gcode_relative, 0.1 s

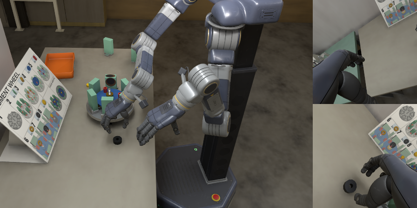R 450 166 77, 0 1 -100, 99 14 0, 48, tips 15 15 124, 24 78 126, 7 78 125, -10 41 66, -21 39 59. L 341 421 274, 0 0 -100, -100 0 0, 96, tips 15 12 123, 21 -106 124, 4 -106 125, -13 -107 122, -28 -104 102. Base. Camera 527 1099 987, -19 -74 -64, -98 22 4

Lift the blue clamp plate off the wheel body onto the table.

T1 G91 G1 X0.7 Y-11.9 Z19.5 A-0.2 B0.2 C5.0 S48.4
